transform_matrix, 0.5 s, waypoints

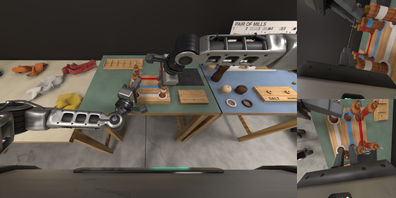R 449 -55 157, 36 22 -90, 92 4 38, 16. L 447 48 159, 93 -36 8, 9 1 -100, 0. Base. Head 0 55. Camera 112 0 489, 57 0 -82, 0 -100 0
right matrix: -0.119 0.923 0.365 0.449 0.975 0.039 0.221 -0.055 0.190 0.382 -0.905 0.157; gripper: 0.016
left matrix: -0.354 0.085 0.931 0.447 -0.934 0.007 -0.356 0.048 -0.037 -0.996 0.077 0.159; gripper: 0.000
base: 0.000 0.000 0.000
head: 0.001 0.959

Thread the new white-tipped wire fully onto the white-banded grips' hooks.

right matrix: -0.270 0.470 0.840 0.449 0.957 0.030 0.290 -0.056 0.111 0.882 -0.458 0.156
left matrix: -0.354 0.081 0.932 0.448 -0.935 0.007 -0.356 0.048 -0.035 -0.997 0.074 0.158
head: -0.007 0.953
